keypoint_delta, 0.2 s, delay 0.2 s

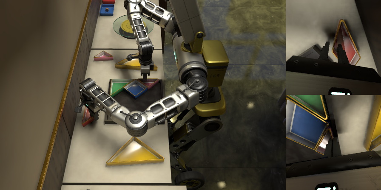R 12 1038 1078, -1 100 1, 0 -1 100, 2. L -239 1055 828, 0 100 0, -69 1 72, 24. Base. Camera 1085, 0 74 68, 100 0 0

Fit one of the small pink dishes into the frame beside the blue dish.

R500503500500500505501500496 L500503500500500500500500500 B500500500
